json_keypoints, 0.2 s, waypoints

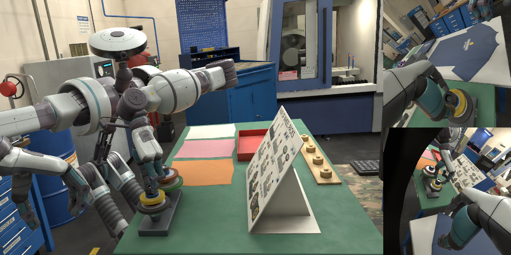R 582 -656 224, 0 -1 -100, 32 95 -1, 58, tips 21 18 154, 30 97 155, 6 97 155. L 575 -356 147, -1 0 -100, -92 40 0, 23, tips 21 -26 153, 24 -84 155, 9 -56 87. Base. Camera 1184 -946 546, -57 77 -28, 82 57 -11
{"right": {"points": [582.3, -655.4, 344.3, 569.8, -693.5, 224.6, 594.6, -619.0, 224.0], "thumb": [21.5, 18.3, 153.6], "index": [30.3, 97.3, 154.9], "middle": [5.7, 97.1, 154.8]}, "left": {"points": [575.3, -355.4, 266.9, 554.6, -347.1, 147.0, 594.4, -364.3, 146.8], "thumb": [21.1, -26.0, 153.2], "index": [24.4, -84.0, 154.5], "middle": [8.7, -55.7, 87.0]}, "base": [0.0, 0.0, 0.000]}

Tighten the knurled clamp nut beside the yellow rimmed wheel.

{"right": {"points": [582.1, -655.4, 344.5, 569.6, -693.6, 224.8, 594.4, -618.8, 224.2], "thumb": [21.5, 18.1, 153.7], "index": [30.2, 97.5, 154.9]}, "left": {"points": [575.1, -355.4, 267.0, 562.8, -350.7, 147.1, 586.0, -360.7, 146.9], "thumb": [21.3, -38.5, 151.3], "index": [24.5, -70.9, 152.1], "middle": [8.7, -55.7, 86.3]}}
